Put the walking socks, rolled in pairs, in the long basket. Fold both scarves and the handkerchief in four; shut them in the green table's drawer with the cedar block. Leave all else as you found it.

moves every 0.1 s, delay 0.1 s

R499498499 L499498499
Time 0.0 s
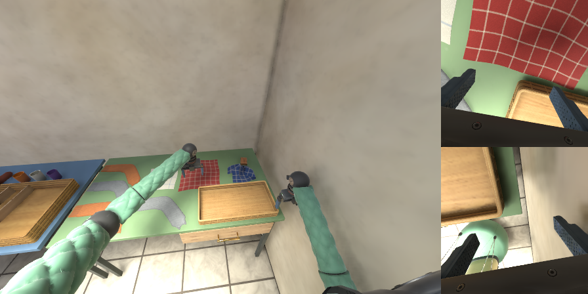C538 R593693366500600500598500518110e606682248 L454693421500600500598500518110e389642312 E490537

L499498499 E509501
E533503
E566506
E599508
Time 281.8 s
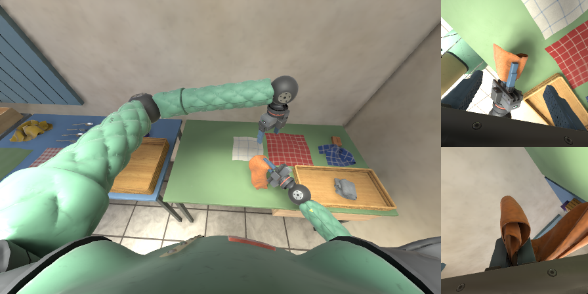C552 R554660354444504583443571458008e639652195 L551622358502600497583500556090e426589365 E500552

R498499499480501531500e472517492
R499498499480502530500
R499498499479502531500
R499498499479502531500
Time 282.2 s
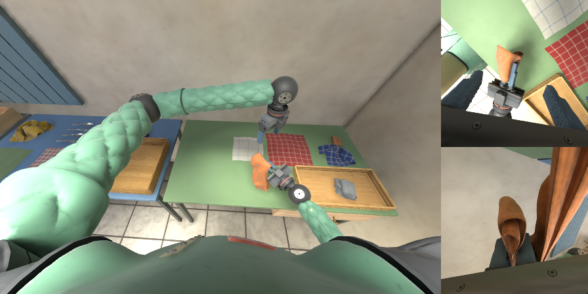C552 R554660354444504583420524445008e629658190 L551622358502600497583500556090e427589365 E500552

R499499499479501531500
R499498499480501530500
R499498499480502530500
R499499499480502530500
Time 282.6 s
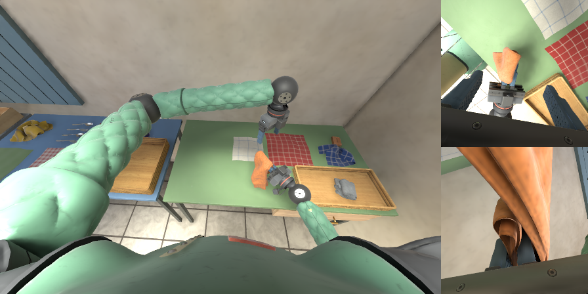C552 R554660354444504583420469448008e621662187 L552622358502600497583500556090e427589365 E500552

R499499499480501531500
R499499499480501531500
R499498499479502530500e484509501
R500498499479502530500
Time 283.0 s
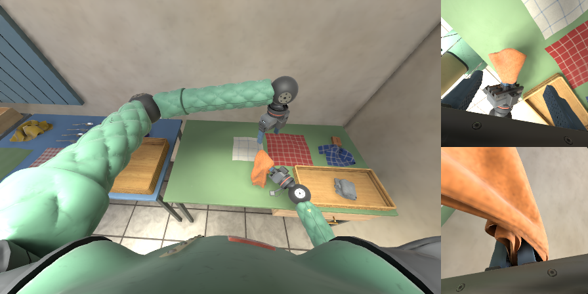C552 R554660354444504583445424466008e614665186 L552622358502600497583500556090e427589365 E500552

R499498499480501531500
R499499499480501531500
R499499499479501531500
R499499499479502531500
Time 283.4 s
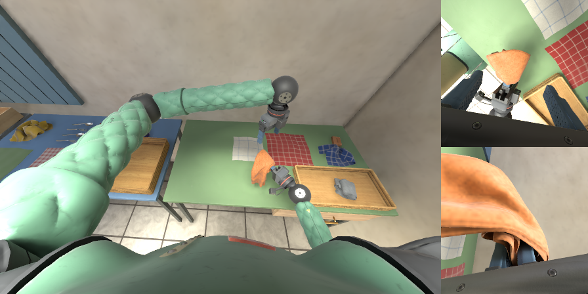C552 R554660354444503583485401494008e607667184 L552622358502600497583500556090e427589365 E500552

R499498499479502531500
R499498499480501531500
R499498499480501530500
R499499499480501529500
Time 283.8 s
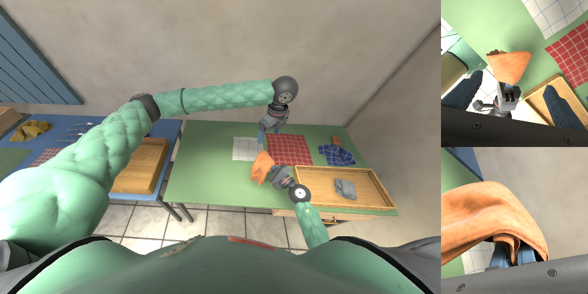C552 R554660354444503583530407524008e600669184 L552622358502600497583500556090e427589365 E500552

R499499499483501525500
R499499499488501518500
R499498499494501510500
hold
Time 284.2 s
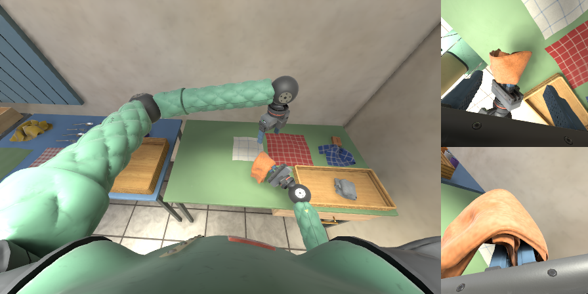C552 R554660354444503583554425539008e596671183 L552622358502600497583500556090e427589365 E500552

hold
hold
hold
hold
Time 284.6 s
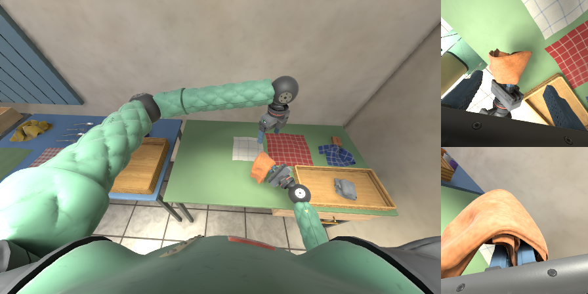C552 R554660354444503583554425539008e596671183 L552622358502600497583500556090e427589365 E500552

hold
hold
hold
hold
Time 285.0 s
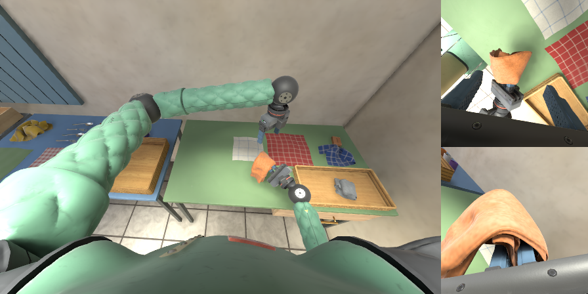C552 R554660354444503583554425539008e596671183 L552622358502600497583500556090e427589365 E500552

hold
hold
hold
hold
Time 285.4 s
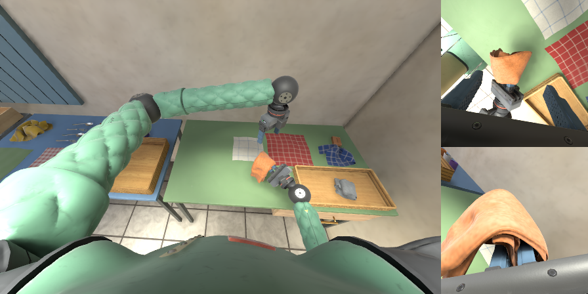C552 R554660354444503583554425539008e596671183 L552622358502600497583500556090e427589365 E500552

hold
hold
hold
hold
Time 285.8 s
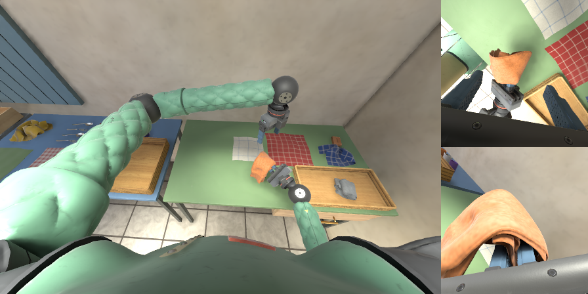C552 R554660354444503583554425539008e596671183 L552622358502600497583500556090e427589365 E500552

hold
hold
hold
hold
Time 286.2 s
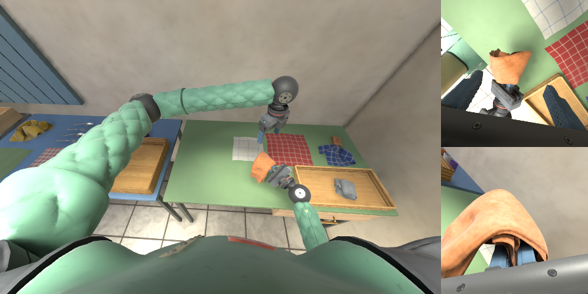C552 R554660354444503583554425539008e596671183 L552622358502600497583500556090e427589365 E500552

hold
hold
hold
hold
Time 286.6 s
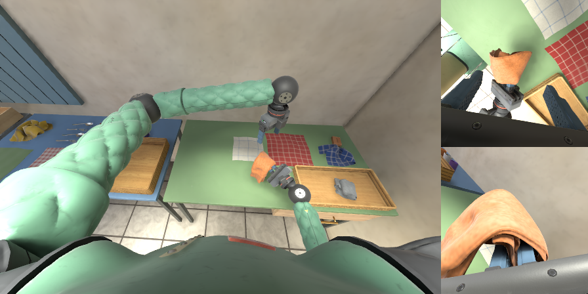C552 R554660354444503583554425539008e596671183 L552622358502600497583500556090e427589365 E500552

hold
hold
hold
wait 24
R499499499496500505500
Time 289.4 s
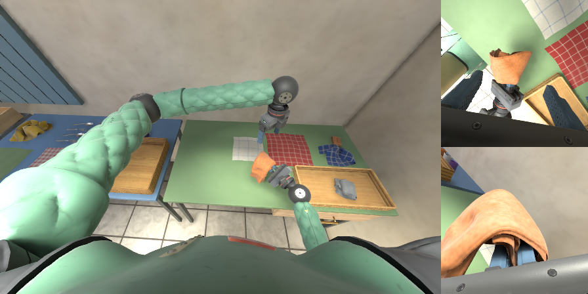C552 R554660354444503583554425539008e596671183 L552622358502600497583500556090e427589365 E500552

R499499499492500512500
R499498499487501519500
R499499499484501524500
R499499498483501526500
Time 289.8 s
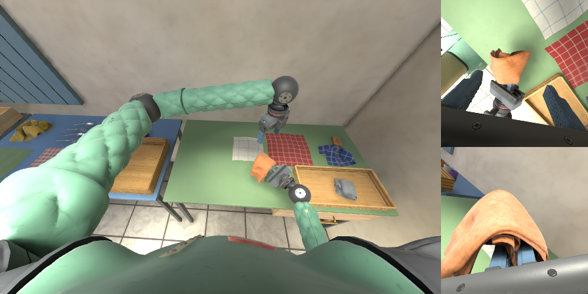C552 R554660354444503583568444548008e593671183 L552622358502600497583500556090e427589365 E500552

R499498498483501526500
R499498499482501527500
R499499499482501527500
R499499499483501526500
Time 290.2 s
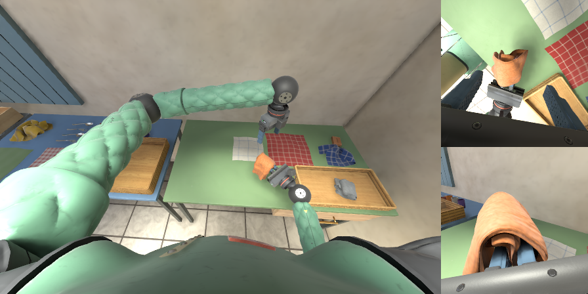C552 R555660354444503583582488556008e587673183 L552622358502600497583500556090e427589365 E500552

R499498499482501527500
R499498499482501526500
R499499499483500526500
R499499499483501527500
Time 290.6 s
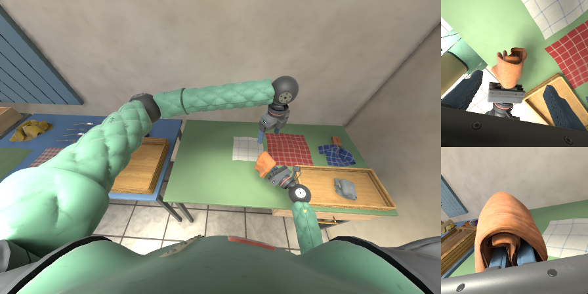C552 R555660354444503583579534552008e582674183 L552622358502600497583500556090e427589365 E500552

R499499499483501526500
R499498498486501520500
R499498499490500514500
R499499499495500508500
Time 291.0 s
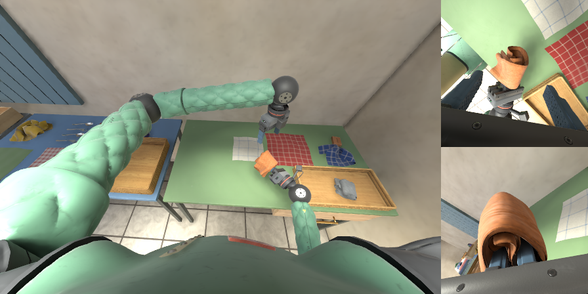C552 R555660354444503583563566540008e578675183 L552622358502600497583500556090e427589365 E500552

R499499499
hold
hold
hold
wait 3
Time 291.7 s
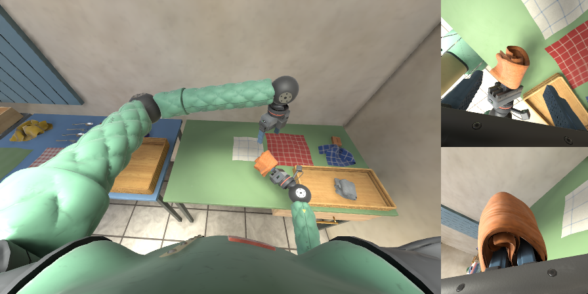C552 R555660354444503583558572537008e577675184 L552622358502600497583500556090e427589365 E500552

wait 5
L499503498500500500503
L499509498501500500506
L500515498
L500520498500500500505
L500524498
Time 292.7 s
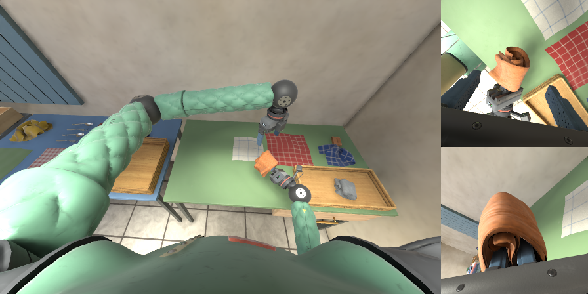C552 R555660354444503583558572537008e577675184 L552626358502600497583500556096e427591364 E500552

L500526498501500500505
L500527498
L500528498500500500504
L500527498
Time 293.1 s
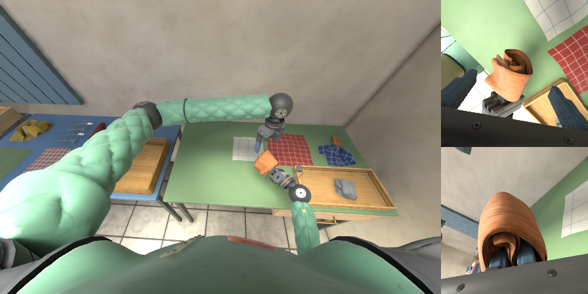C552 R555660354444503583558572537008e577675184 L553637358502600498583500556106e427597362 E500552

L500527498
L500528498501500500500e500511495
L500526498
L499527498
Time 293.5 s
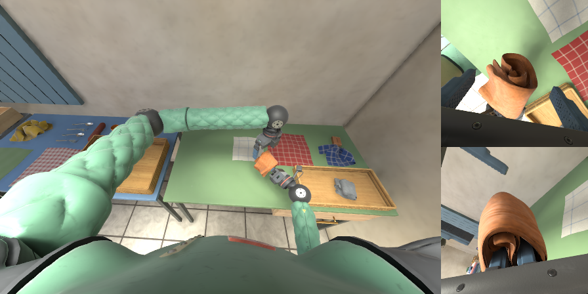C552 R555660354444503583558572537008e577675184 L553652358502600498583500556110e427604359 E500552

L499527498
L499525498
L499522498
L499516499
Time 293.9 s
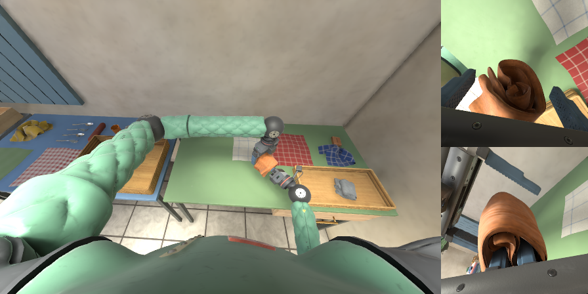C552 R555660354444503583558572537008e577675184 L553663357501600498583500556110e427610357 E500552

L500511499e501503499
L499505499
hold
hold
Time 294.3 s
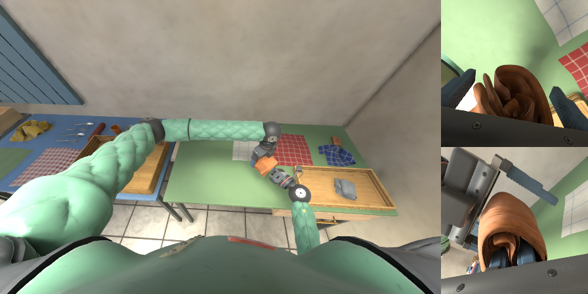C552 R555660354444503583558572537008e577675184 L553668357501600498583500556110e427611356 E500552

hold
hold
L499499498500500500495
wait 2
L499498499500500500495
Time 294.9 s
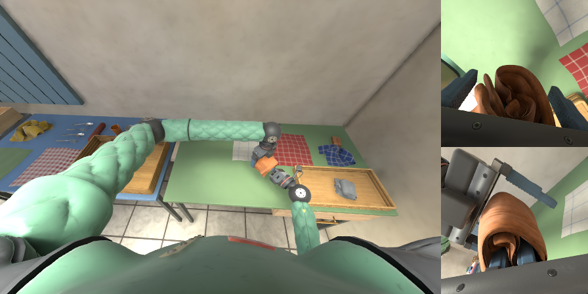C552 R555660354444503583558572537008e577675184 L553668357501600498583500556105e427611356 E500552

hold
L499498499500500500495
hold
L499499499500500499495
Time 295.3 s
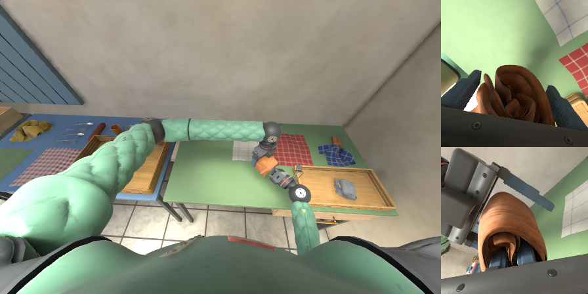C552 R555660354444503583558572537008e577675184 L553668357501600498583500556094e427611356 E500552

hold
L499499499500500500495
hold
L500498499500500500495
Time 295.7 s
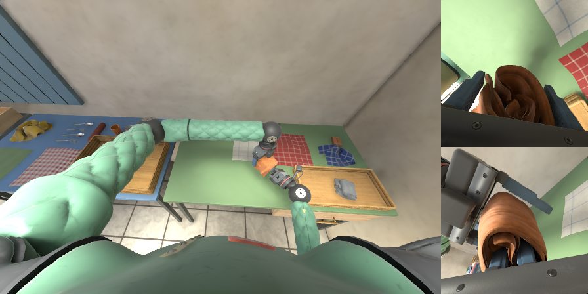C552 R555660354444503583558572537008e577675184 L553668357502600498583500556084e427611356 E500552

hold
L499498499501500500495
hold
L498499499500500500495
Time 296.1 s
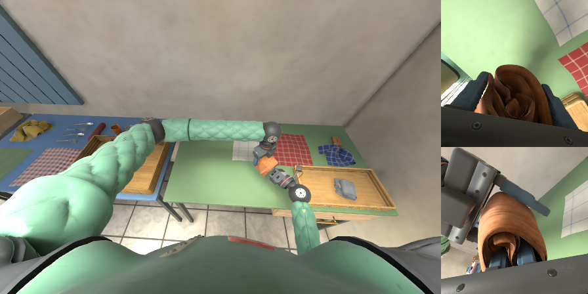C552 R555660354444503583558572537008e577675184 L553668357502600498583500556074e427611356 E500552

hold
L499499499500500500495
hold
L499498499500500500495
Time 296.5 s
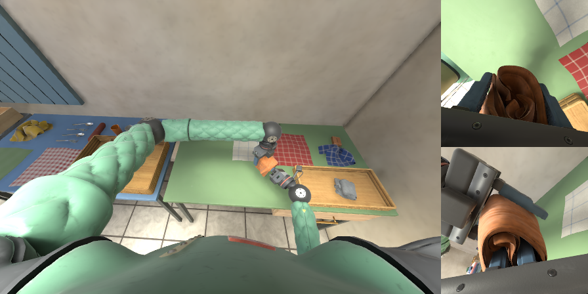C552 R555660354444503583558572537008e577675184 L553668357502600498583500556065e427611356 E500552

L499498499
hold
L499499498500500500495
hold
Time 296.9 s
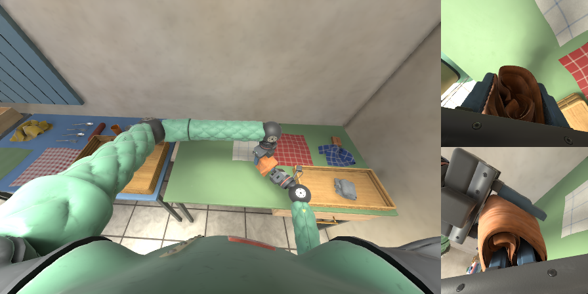C552 R555660354444503583558572537008e577675184 L553668357501600498583500556055e427611356 E500552

L499498499500500500495
hold
L499499499500500499495
hold
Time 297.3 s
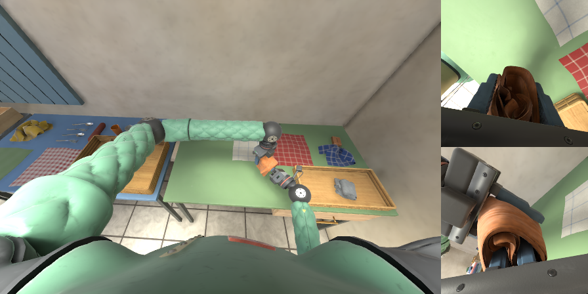C552 R555660354444503583558572537008e577675184 L553668357502600498583500556045e427611356 E500552

L499498499500500500495
hold
L500499499501500500495
hold
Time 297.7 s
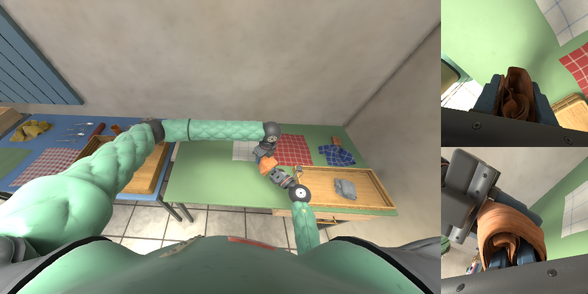C552 R555660354444503583558572537008e577675184 L553668357502600498583500556038e427611356 E500552

L499498499500500500495
L499498499
L500498499500500500495
hold
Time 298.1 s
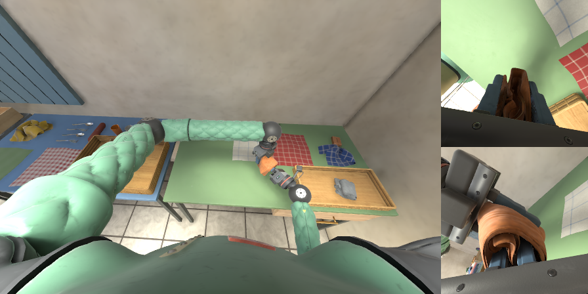C552 R555660354444503583559572537008e577675183 L553668357501600498583500556033e427611356 E500552

L500499498500500499495
hold
L500498498500500500495
hold
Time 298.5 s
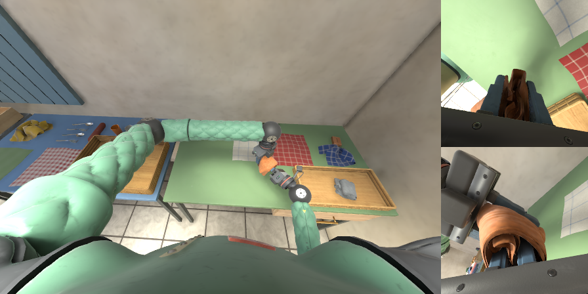C552 R555660354444503583559572537009e577675183 L553668357501600498583500556028e426611356 E500552

L501498498501500500495
hold
L500499498500500499500
hold
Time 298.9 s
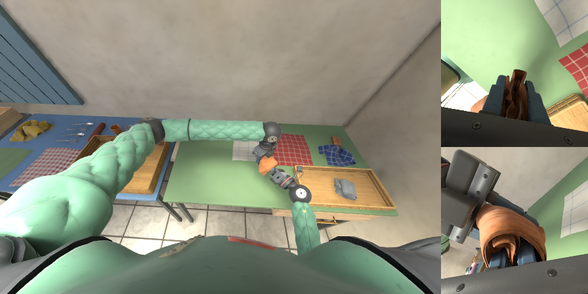C552 R555660354444503583559572537009e577675183 L553668357501600498583500556026e426611356 E500552

L500498498500500499495
hold
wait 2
R497499500499500501507 L501498498500500500495
hold
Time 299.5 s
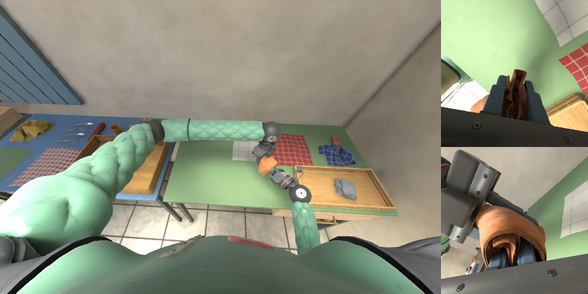C552 R555660354444503583559572537009e577675183 L553668357501600498583500556024e427611356 E500552

hold
hold
L500498498501500499495
hold
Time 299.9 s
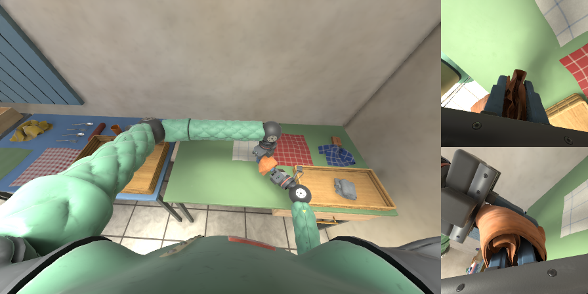C552 R555660354444503583559572536015e577675183 L553668357501600498583500555021e427611356 E500552

L500499498500500499495
hold
hold
hold
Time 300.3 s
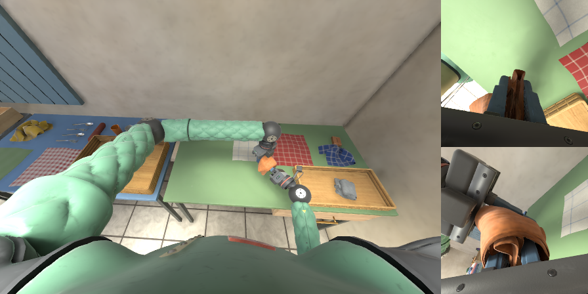C552 R555660354444503583558573536015e577675183 L553668358502600498583500555020e426611356 E500552

L500498498500500500495
L500498499
L499499501
L497499502
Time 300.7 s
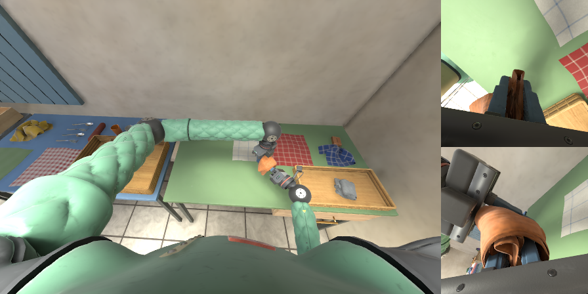C552 R555660354444503583558573536016e577675183 L553668358501600497583500555018e426611356 E500552

L496499503501499499495
L496498504501499499505
L496499504500500500505
L496499504500500500505
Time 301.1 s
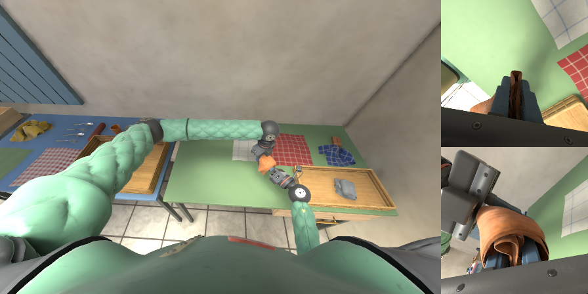C552 R555660354444503583558573536016e577675184 L552668360502600498583500556012e425611356 E500552

L496499504500500500505
L495499504500500500505
L495499504500500500505
L495498504501500500505
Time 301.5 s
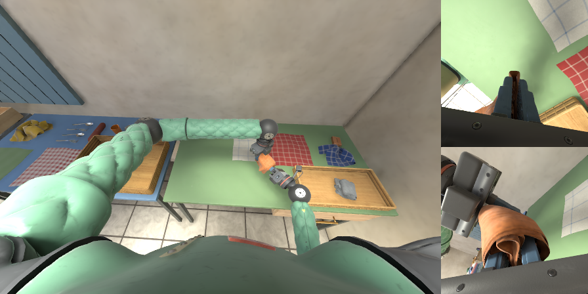C552 R555660355444503583558573536016e577675184 L550668362502600497583500556008e424611356 E500552

L496498505501500500505
L496499505
L496499504
L495499504
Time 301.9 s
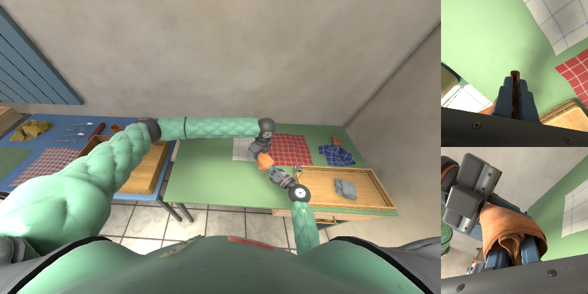C552 R555660355444503583558573536016e577675184 L549668364502600498583500555008e423610356 E500552

L496499504
L496499504500500500505
L496498504
R500498498 L495498504
